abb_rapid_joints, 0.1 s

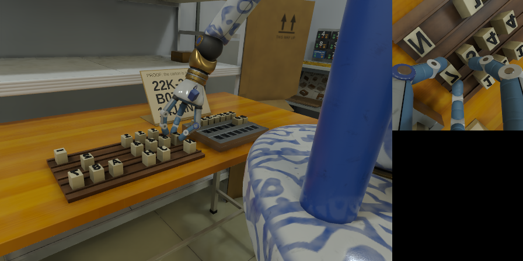R joints -10 50 29 104 4 32 -37, 395 329 48, -23 34 -91, 47 86 20, 35, tips 0 -25 147, 22 13 146, -22 13 147. Torso joints 519. Base. Camera -266 293 315, 93 -3 -37, -2 -100 5
MoveAbsJ [-9.9,49.9,28.8,103.9,4.4,31.7,-37.5], vmax, fine, tool0;
g_MoveTo 35.3;
Set_thumb [0.0,-25.3,146.7];
Set_index [22.3,12.9,146.3];
Set_middle [-22.3,12.9,147.0];
Set_torso [518.6];
Set_base [0.0,0.0,0.0];

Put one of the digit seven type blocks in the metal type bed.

MoveAbsJ [-10.0,50.0,28.8,103.9,4.4,31.5,-37.5], vmax, fine, tool0;
g_MoveTo 28.3;
Set_thumb [0.0,-22.3,146.7];
Set_index [19.4,11.5,145.8];
Set_middle [-19.0,11.0,146.0];
